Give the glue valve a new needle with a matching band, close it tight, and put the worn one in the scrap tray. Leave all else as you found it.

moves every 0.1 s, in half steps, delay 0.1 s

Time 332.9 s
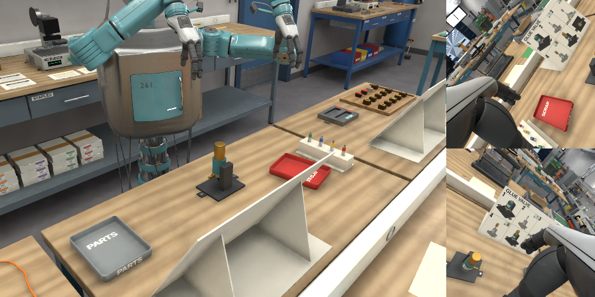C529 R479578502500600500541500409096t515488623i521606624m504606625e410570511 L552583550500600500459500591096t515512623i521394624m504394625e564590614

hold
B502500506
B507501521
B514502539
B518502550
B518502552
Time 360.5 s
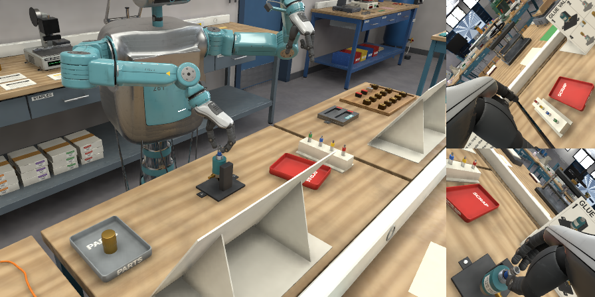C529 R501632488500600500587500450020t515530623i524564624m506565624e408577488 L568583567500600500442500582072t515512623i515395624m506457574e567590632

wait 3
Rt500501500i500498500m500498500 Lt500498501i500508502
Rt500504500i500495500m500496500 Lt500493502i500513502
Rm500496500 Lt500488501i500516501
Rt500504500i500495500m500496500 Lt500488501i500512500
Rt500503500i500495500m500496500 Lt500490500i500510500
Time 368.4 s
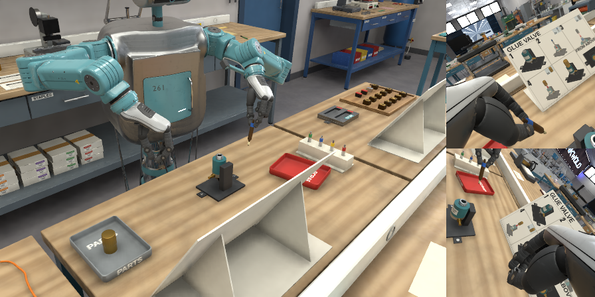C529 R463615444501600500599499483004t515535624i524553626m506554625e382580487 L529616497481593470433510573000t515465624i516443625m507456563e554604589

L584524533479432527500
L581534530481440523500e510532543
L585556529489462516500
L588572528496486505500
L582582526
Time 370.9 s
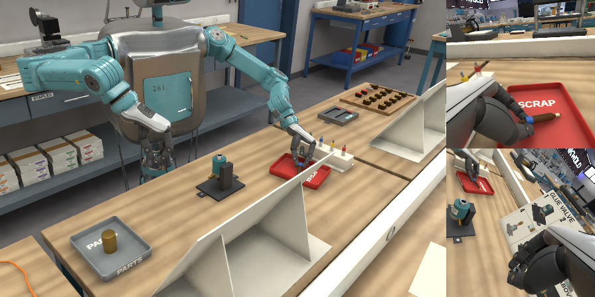C529 R463616444500600500599500483004t515535624i524553626m506554625e382580487 L571663517485582445403500526000t516465624i516443625m507456564e557626624

hold
Lt500498500
L500500500501502498500t500501500i500499500m500500499
Lt500502500i500498500
L500500500500500500500t500503500i500497500
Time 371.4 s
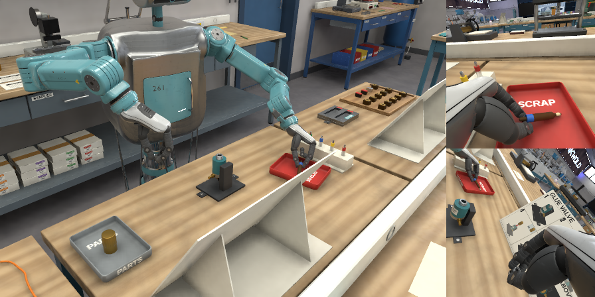C529 R463616444500600500599500483004t515535624i524553626m506554625e382580487 L571663517485582445403500526000t516462624i516445625m507456567e557626624

L500496500t500504500i499496500
L501478502t500504500i499496500
L503454503t500506500i499493500m500500501
L507426506t500511501i499489501m500500502e518464503
L509406511i500489501m500499504e522454504
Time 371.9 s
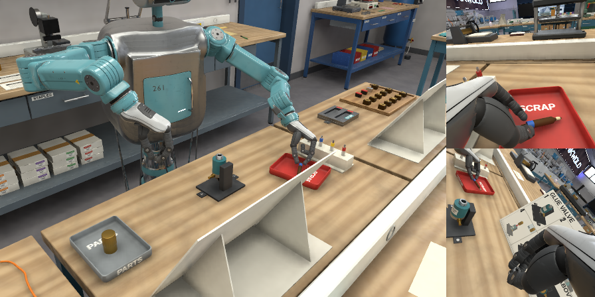C529 R463616444500600500599500483004t515535624i524553626m506554625e382580487 L571658518485582445403500526005t515468624i516440625m507456566e558624624

L518406518502504499500t500507500e522452511
L526420526506514493500i500497500m500500502
L531444528515534486500m499501504
L531468528526554476500
L535484529529564471500m500501504
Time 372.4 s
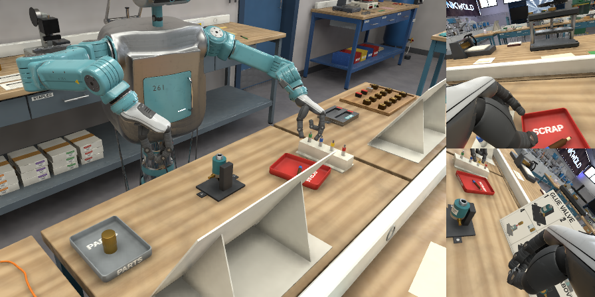C529 R463616444500600500599500483004t515535624i524553626m506554625e382580487 L576637523484586451407504537020t515477624i515429625m507456571e563612628

L538490532529566471500m500500502
L539494537529566471500m500500501
L539498539529566471500
L535500536529566471500
L531504530527560473500
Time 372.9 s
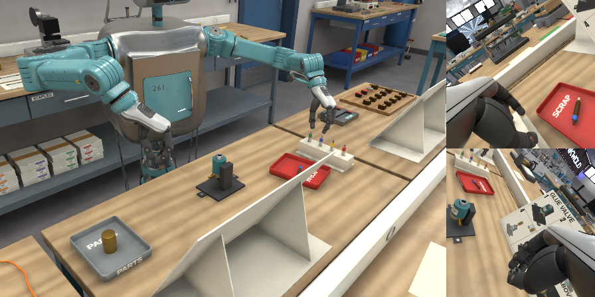C529 R463615444500600500599500483004t515535624i524553626m506554625e382580487 L586635533489598485446507584020t515478624i515429625m506456574e566604631

L521516521518540482500
L512524514
L506518508502504499500
hold
hold
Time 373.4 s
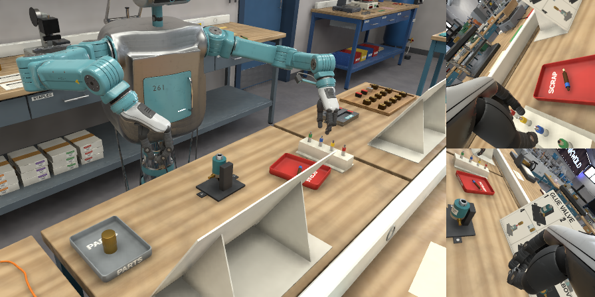C529 R463616444500600500599500483004t515535624i524553626m506554625e382580487 L592638539500600500474500597020t515478624i515429625m506456574e566603630

hold
L499514498t500499500i500502500
L499526498t500496500i500505499m500500499
L501534498499498498500t500499500i500502500m500500501
L500534500t500499500i500502500m500500501
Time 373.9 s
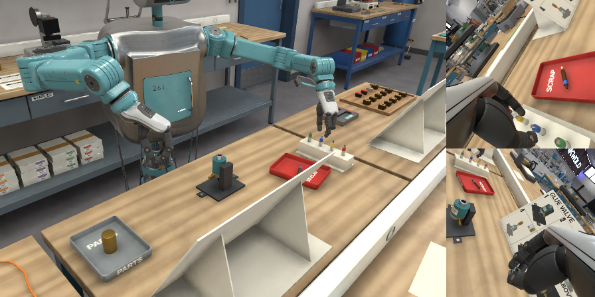C529 R463616444500600500599500483004t515535624i524553626m506554625e382580487 L592642539500600500474500597017t515476624i515431625m506456574e566604630

L500530500500500500500t500496499i500505499m500500499
L500524500t500500501i500501500m500500499
L500514500t500496499i500504499
Lt500500501i500499501m500500501
Lt500498500i500502500
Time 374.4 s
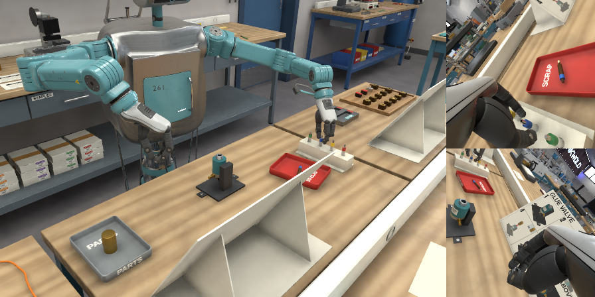C529 R463615444500600500599500483004t515535624i524553626m506554625e382580487 L592648539500600500474500596013t515473624i516434625m506457574e565606631

Lt500495499i500505499m500500498
Lt500498500i500502500m500500501
Lt500496500i500503500m500500501
Li500502501
Lt500497500i500503500
Lt500496500i500504500
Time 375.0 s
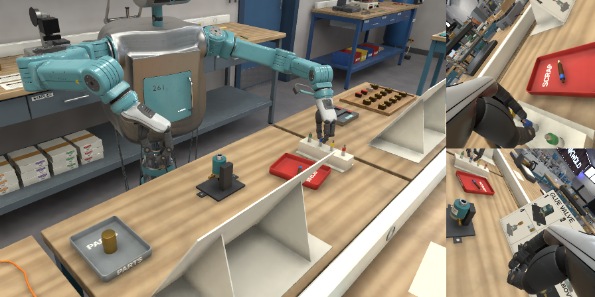C529 R463616444500600500599500483004t515535624i524553626m506554625e382580487 L592648539500600500473500596006t515469624i516438625m506457574e565606631

Li500505500
Lt499497500
Li500501500
Lt500497499i500503499m500500499
Lt501493498i501507498m500500497
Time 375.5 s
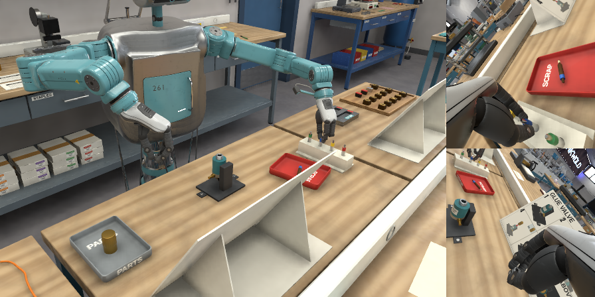C529 R463616444500600500599500483004t515535624i524553626m506554625e382580487 L592648539500600500473500596002t515466624i516441626m506457575e565606631

L500496500t501492497i501509497
L500478500t501491498i501509497m500500497
L500456500m500500497
L498442499m500500497
L492434498t501491497m500500497
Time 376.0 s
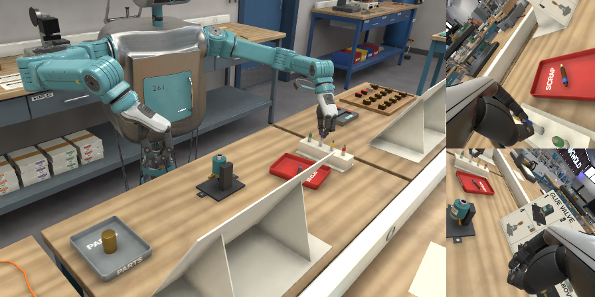C529 R463616444500600500599500483004t515535624i524553626m506554625e382580487 L592642539500600500473500596000t515465624i516443625m506456570e566605631

L482418490e506466485
L464408479m500500497
L432428461500504500500
L404460444500506500500
L388480435500506500500m500500497
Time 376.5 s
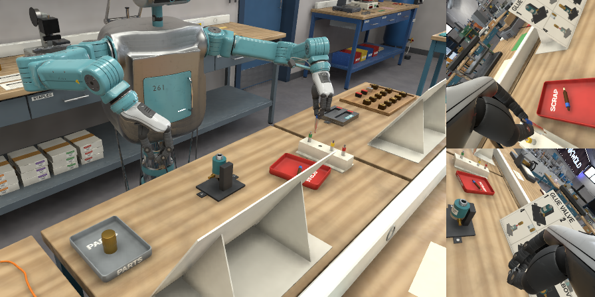C529 R463615444500600500599500483004t515535624i524553626m506554625e382580487 L581623533500600499475501597000t515465624i516443625m506456566e567598625

L384486434500506500500
L382488434500508500500e486494427
L384488434500508500500m500499498e480490421
L384488434500506500500e473492417
L384488434499506502500e465492413
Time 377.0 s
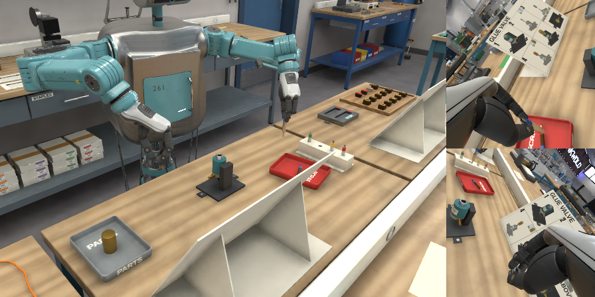C529 R463615444500600500599500483004t515535624i524553626m506554625e382580487 L550619515501600500481500598001t515465624i516443625m507456563e563597607

L384488434499508502500e459490413
L384486434500508500500e451486412
L384488434500508500500e443484412
L386488435498506499500e435484416
L393492439498506499500e432484426
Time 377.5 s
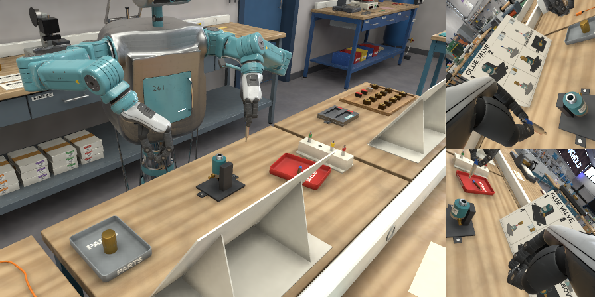C529 R463616444500600500599500483004t515535624i524553626m506554625e382580487 L519616498500600500488500599001t515465624i516443625m507455563e551594584

L405496447498506499500e437486439
L439512467
L474524484
L493520496
L498508499
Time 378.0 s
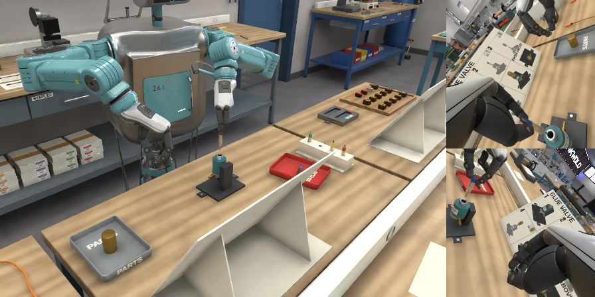C529 R463616444500600500599500483004t515535624i524553626m506554625e382580487 L502618488501600500490500600001t515465624i516443625m507455563e538592571

hold
hold
L502510501
L500520500
L499526502
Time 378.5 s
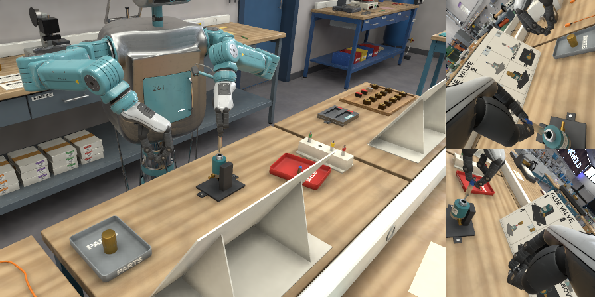C529 R463615444500600500599500483004t515535624i524553626m506554625e382580487 L502620488501600499490501600001t515465624i516443625m507455563e538593571

L500524500
L500524500
L500526500t502491497
L501528502
L501532502
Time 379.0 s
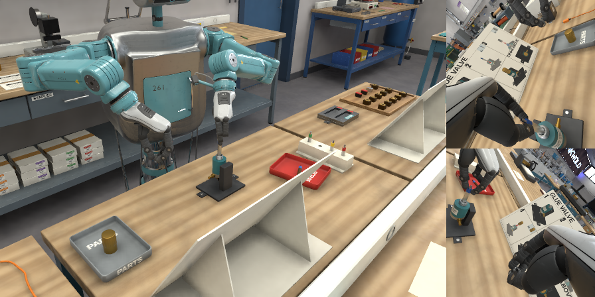C529 R463616444500600500599500483004t515535624i524553626m506554625e382580487 L502628488501600499490501600001t516465624i516443625m507455563e539598572

L499532502
L499530502
L500528500
L500524500
L500514500
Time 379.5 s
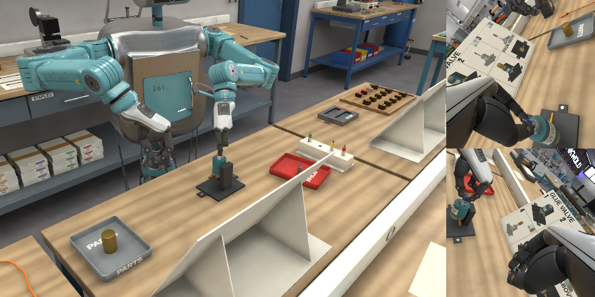C529 R463616444500600500599500483004t515535624i524553626m506554625e382580487 L502635489501600499490501600001t516465624i516443625m507455563e539602573

hold
hold
L500502500502502501500t501496499i501504499
Lt500499500i500501500
Lt500501500i500499500
R503500503 L500498500500498500500t500502500i500498500
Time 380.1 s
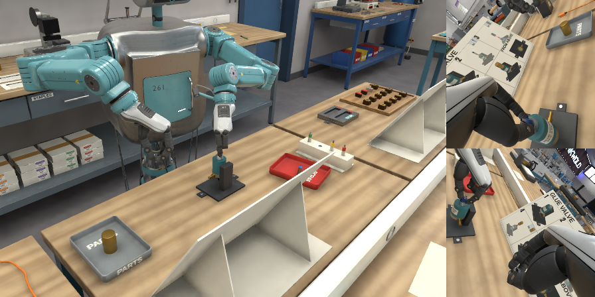C529 R463615444500600500599500483004t515535624i524553626m506554625e382580487 L502636489500600500491500600002t516465624i516442626m507455563e539603573

R516502517500504500500 L500480500t500502500i500498500
R531504536500508500500 L502458501t500503500i499497500
R553506562500514500500 L515440506500502500500t500508500i499491500m500501504
R570508581500518500500e519482499 L533434514500506500500t499510500i499489500e523462513
R583510593500522500500e534476500 L567452526500510500500m500501508e544474536
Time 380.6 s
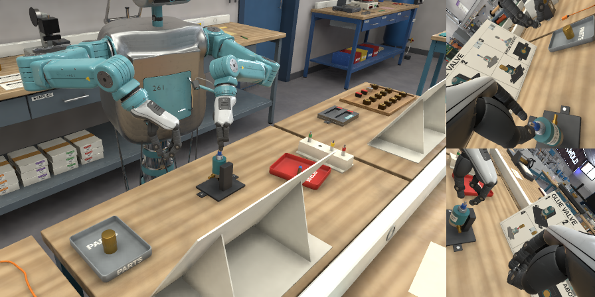C529 R469616452500600500597500478004t515535624i524553626m506554625e382579487 L503628489500600500491500600008t516469624i515438626m507455563e540599573

R587510599500522500500e550476500 L599470538500514500500m500500505e558490557
R590512604501522498500e566476501 L614482544500516500500
R587512601501524498500 L618482545499516502500t500501500m500500502
R579516592501522498500 L617482547502516501500m500500502
R568522579501518498500 L615484547502516501500
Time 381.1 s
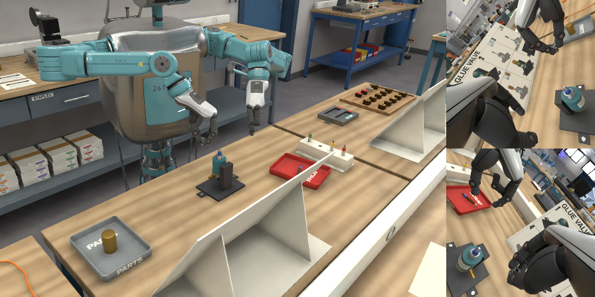C529 R492619478500600499591499459004t515535624i524553626m506554625e397573487 L528620499500600499503501600020t515477624i515429626m507456571e553596587

R542532548502512501500 L606486542500514500500m500500502
R515536519 L594488536500512500500m500500502
R501524502 L569490527500510500500
L545492517502508501500
L522496509
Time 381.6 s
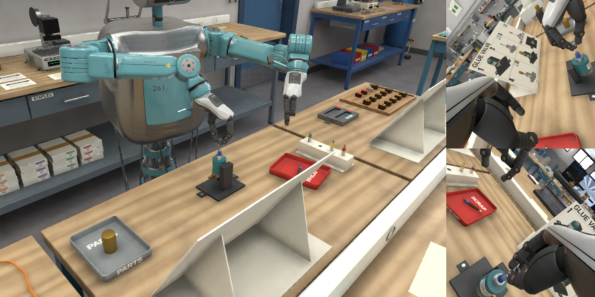C529 R502626489500600500587500450004t515535624i524553626m506554625e408574488 L553616509500600499516501599020t515478624i515428626m507457573e560595599

L508498502501500498500
hold
hold
R500508500
R501514498
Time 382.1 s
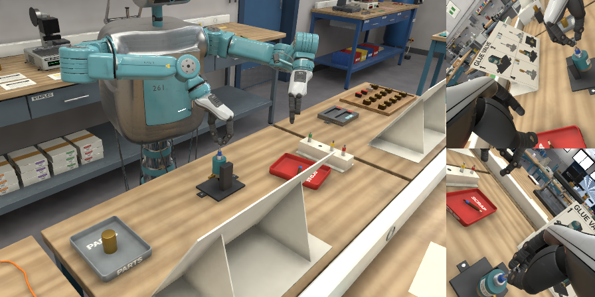C529 R502626489500600500587500451004t515535624i524553626m506554625e408574488 L556615510500600500517500599020t515478624i515428626m507457574e560595599

R501518498
R500518500
R500518500e500500500
R500516500
R500508500
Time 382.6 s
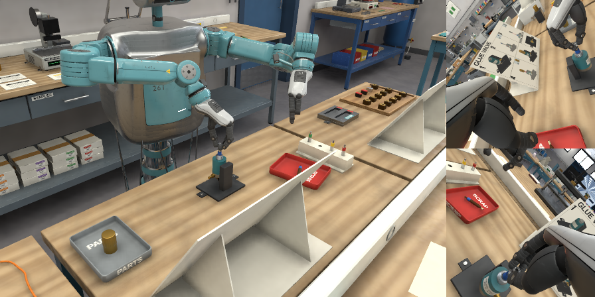C529 R502631489500600500587500451004t515535624i524553626m506554625e408576488 L556615510500600500517500599020t515478624i515428626m507457574e560595599

hold
hold
Rt501502499i500499500m500499500
R500502500500502500500t499500500i500499500m500499500
Rt500499500i500501500m500501500
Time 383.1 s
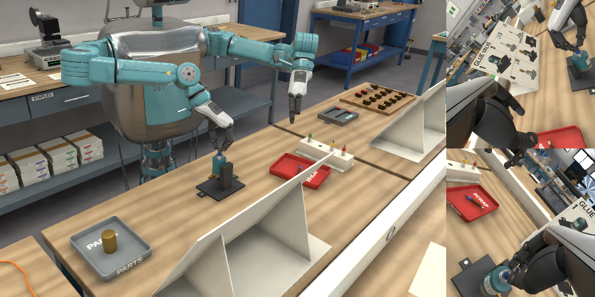C529 R502632489500600500587500451004t515535624i524554626m507555625e408576488 L556615510500600500517500599020t515478624i515428626m507457574e560595599

R500502500500500500500t500498500i500502500m500502500
Rt500498500i500503500m500503500
Rt500497500i500503500m500504500
Rt500492500i500511500m500509500
R500494500t500488500i500515500m500514500
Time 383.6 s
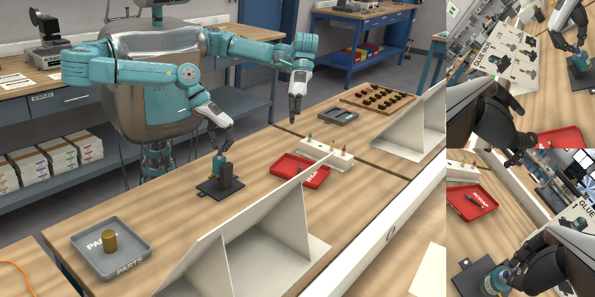C529 R502632489500600500587500450010t515532624i524556626m507558625e408576488 L556615510500600500517500599020t515478624i515428626m507457574e560595599

R500476500t500484500i499519500m500517500
R497458497t500483500i499518500m500518500
R484450483t500489500
R467454463
R442474435500502500500
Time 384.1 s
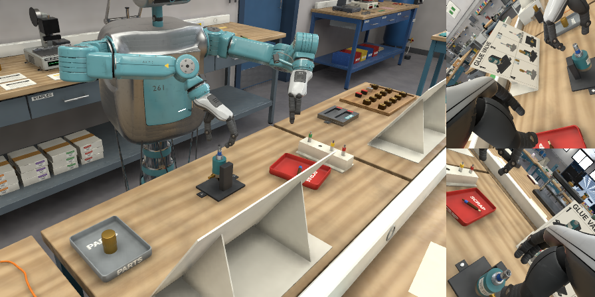C529 R500625487500600500587500450053t515513625i524580626m507580625e406573488 L556615510500600500517500599020t515478624i515429626m507457574e560595599

R423494415e425506492
R415506406500504500500e420514495
R416508404e425518499
R414508404500504500500e430518502
R414508404500504500500e443516504
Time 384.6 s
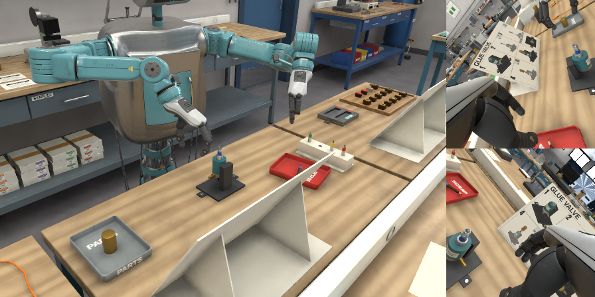C529 R481622466501600500586499448056t515511625i523582626m507582625e388575487 L556615510500600500517500599020t515478624i515429626m507457574e560595599

R414508404e446516507
R415514406500504500500 Le501494502
R417526409
R420540410499504502500
R426558413
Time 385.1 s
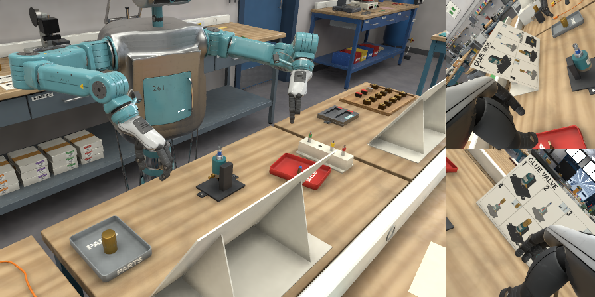C529 R459626441501600500584499446056t515511625i523582626m507582625e375580488 L556615510500600500517500599020t515478624i515428626m507457574e561594599

R430568419
R436568429498502499500
R443562439498504499500
R459546455
R476532470
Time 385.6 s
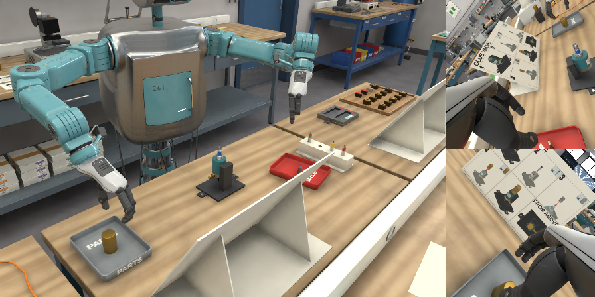C529 R440642421501600500583499444056t515511625i523582626m507582625e374589488 L556615510500600500517500599020t515478624i515428626m507457574e561594599

R488516486
hold
hold
hold
R501514498t500505500i500498500m500497500
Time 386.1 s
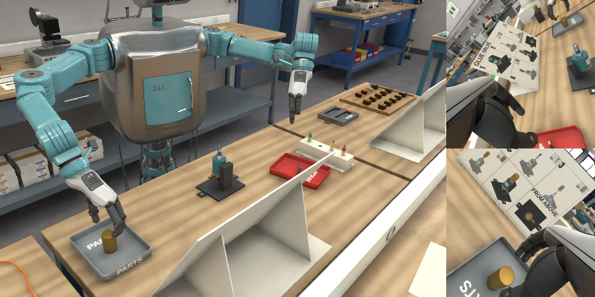C529 R437647417501600500582499443056t515511625i523582626m507582625e376592487 L556615510500600500517500599020t515478624i515429626m507457574e561594599

R501528498t500506500i500496500m500495500
R502536499i500495500m500495500
R502536501i500499500m500499500
R500534500t501505499i500498499m500498499e506508500
R498528499t500501500m500499500
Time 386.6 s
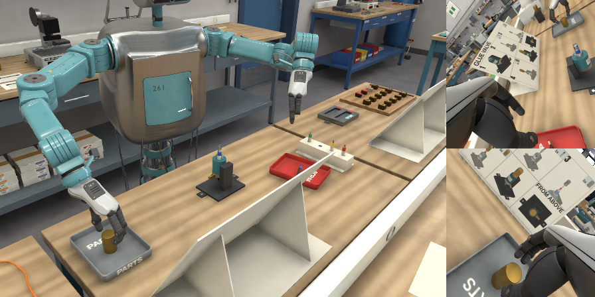C529 R437653416501600500582499443046t515516625i523578626m507578625e377595487 L556615510500600500517500599020t515478624i515428626m507457574e561594599

R500514500t500503500i500496500m500497500
R500506500t500499500i500499500m500499500
Rt500499500
R500500500
Rt500502500i500498500m500498500
Rt500505500i500496500m500496500
hold
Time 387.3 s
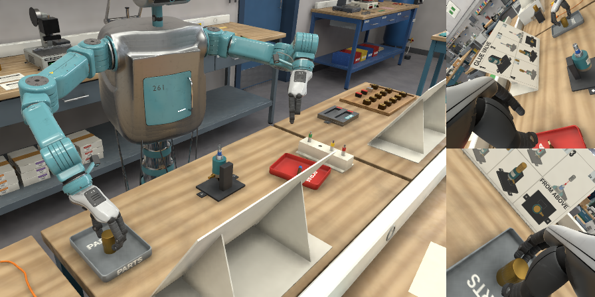C529 R437657416501600500582499443041t515519624i523575625m507575625e378596487 L556615510500600500517500599020t515478624i515428626m507457574e561594599

Rt500504500i500496500m500496500
Rt500504500i500496500m500496500
Rt500504500i500496500m500496500
Rt500504500i500496500m500496500
Rt500499500i500496500m500496500
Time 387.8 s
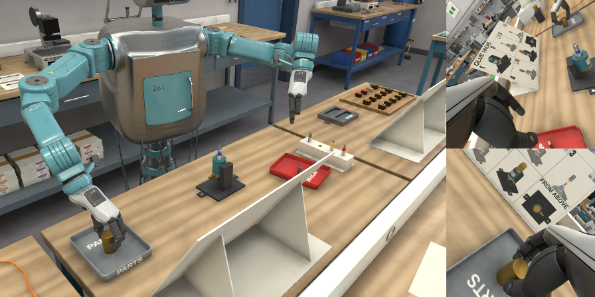C529 R437657416500600500582499443030t515524624i523569625m506569625e378596487 L556615510500600500517500599020t515478624i515428626m507457574e561594599

Ri500496500m500496500
Ri500501500m500496500
Rt501509498i500498499m500499499
Rt501517496i499495498m500497498
R500496500m500495498
R502476501t501513497i499494499
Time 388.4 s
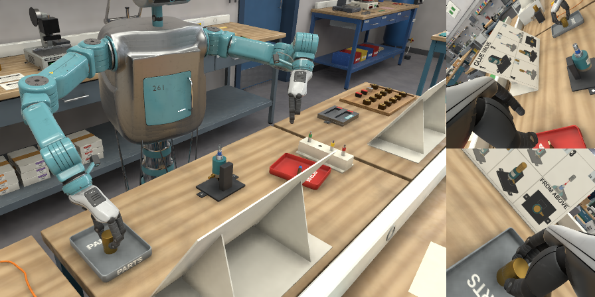C529 R437657416500600500582499443025t515526624i524567625m507566625e378596487 L556615510500600500517500599020t515478624i515429626m507457574e561594599

R503452503500498500500m499493498
R516428517500486500500t501514497i499492498m499492497
R532412534500472500500t501516496i499491498
R547404552500458500500t502518495i499491497m500491496
R556402565502448501500
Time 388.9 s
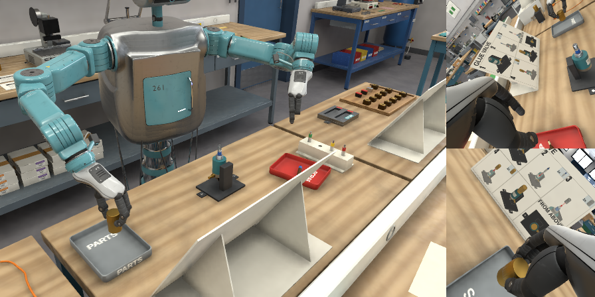C529 R442641421500600499589499455024t515527624i524566625m506566625e376591487 L556615510500600500517500599020t515478624i515428626m507457574e561594599

R562402571502444501500m500492497e531460495
R568408574502442501500e540460497
R576426583500442500500e547468495
R583446591500442500500
R588470597502444501500
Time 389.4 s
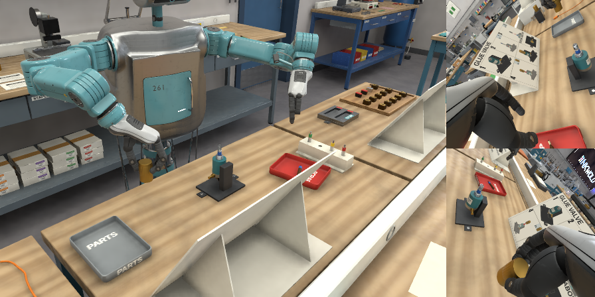C529 R459619441500600499600500505024t515527624i524566625m506565625e384582486 L556615510500600500517500599020t515478624i515429626m507457574e561594599

R589488600502446501500
R589498601502446501500e570498502
R589498601500446500500e577494506
R591496602500446500500e590496512
R589498600500448500500e594498520
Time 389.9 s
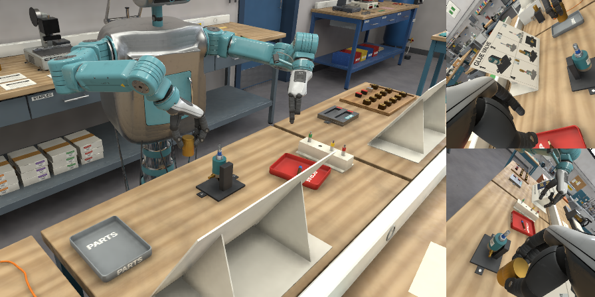C529 R483616467500600499585501553024t515527624i524566625m506565625e402580486 L556615510500600500517500599020t515478624i515429626m507457574e561594599

R583498593502452501500e594498528
R572500582502456499500e591500531
R550510557501470498500e562506525
R527520529500486500500e531508513
R509514511500496500500
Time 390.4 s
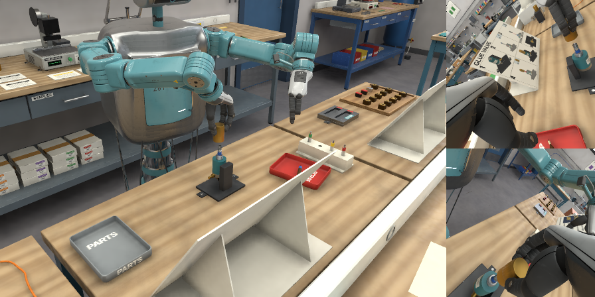C529 R501618488500600500560500580024t515527624i524566625m506565625e425580493 L557615510500600500517500599020t515478624i515428626m507457574e561594599

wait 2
R500498500500500500500
hold
R500502500
R499514502
R499530502
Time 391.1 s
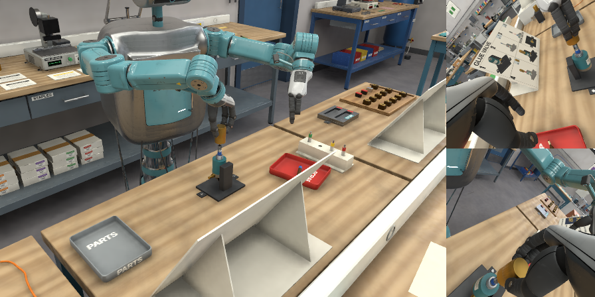C529 R502619488500600500559500580024t515527624i524566625m506565625e426581493 L556615510500600500517500599020t515478624i515429626m507457574e561594599

R499540502
R500542500
R500534500
R500524500
R500518500
